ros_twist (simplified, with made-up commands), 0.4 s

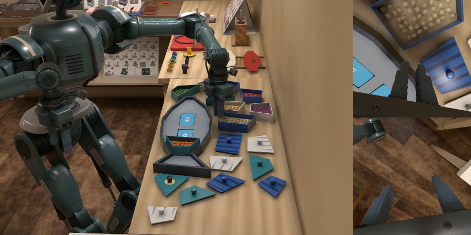R 314 -320 181, 0 0 -100, 98 -18 0, 61. L 499 243 82, 1 -1 -100, 93 -38 1, 12. Base. Camera 1282 -1077 847, -53 72 -45, 82 57 -4

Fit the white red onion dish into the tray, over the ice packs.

right_twist: {linear: {x: 0.000, y: 0.000, z: 0.000}, angular: {x: 0.00, y: 0.00, z: 0.00}}
right_gripper: {position: 0.061}
left_twist: {linear: {x: 0.054, y: 0.270, z: -0.020}, angular: {x: 0.02, y: 0.02, z: 1.20}}
left_gripper: {position: 0.012}
cmd_vel: {linear: {x: 0.000, y: 0.000}, angular: {z: 0.000}}
